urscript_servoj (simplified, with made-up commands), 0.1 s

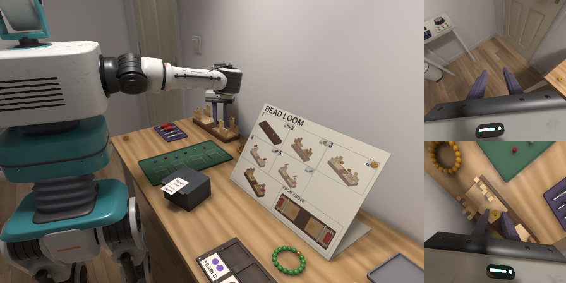R joints 30 78 -35 77 -100 84 -155, 398 -590 52, 0 0 -100, 51 86 0, 35. L joints 120 72 -103 127 -106 65 49, 516 262 314, 69 -14 -71, -20 -98 0, 46. Torso joints 400. Camera -737 -292 586, 86 -19 -47, -23 -97 -2
right: servoj([0.5316, 1.3546, -0.6116, 1.3475, -1.7386, 1.4620, -2.7007])
right: rq_move(186)
left: servoj([2.0906, 1.2591, -1.8035, 2.2191, -1.8532, 1.1297, 0.8601])
left: rq_move(163)
set_torso([0.400])

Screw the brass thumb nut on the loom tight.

right: servoj([0.5310, 1.3548, -0.6112, 1.3478, -1.7387, 1.4621, -2.6933])
right: rq_move(228)
